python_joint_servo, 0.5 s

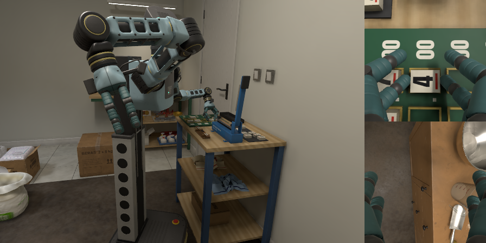R joints 126 25 72 101 -99 -94 -67, 165 -654 321, 40 -14 -91, 38 -88 30, 112, tips 19 -66 131, 19 66 131, -19 66 131, -19 -66 131. L joints -15 49 41 70 82 -102 -13, 320 556 41, 26 -54 -80, -91 -42 -2, 45, tips 19 31 131, 19 -30 131, -19 -27 130, -19 28 130. Torso joints 718. Base. Camera 369 -1118 468, -16 95 -27, 99 17 2
right.servo_j([2.205, 0.443, 1.249, 1.769, -1.725, -1.644, -1.165])
right.gripper.move(0.112)
right.move_thumb(0.019, -0.066, 0.131)
right.move_index(0.019, 0.066, 0.131)
right.move_middle(-0.019, 0.066, 0.131)
right.move_ring(-0.019, -0.066, 0.131)
left.servo_j([-0.261, 0.861, 0.719, 1.216, 1.435, -1.775, -0.223])
left.gripper.move(0.045)
left.move_thumb(0.019, 0.031, 0.131)
left.move_index(0.019, -0.030, 0.131)
left.move_middle(-0.019, -0.027, 0.130)
left.move_ring(-0.019, 0.028, 0.130)
torso.move(0.718)
base.move(0.000, 0.000, 0.000)

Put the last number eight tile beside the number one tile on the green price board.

right.servo_j([2.204, 0.443, 1.250, 1.769, -1.725, -1.644, -1.165])
left.servo_j([-0.262, 0.901, 0.697, 1.273, 1.494, -1.772, -0.136])
left.move_index(0.019, -0.031, 0.131)
left.move_middle(-0.019, -0.030, 0.131)
left.move_ring(-0.019, 0.030, 0.130)
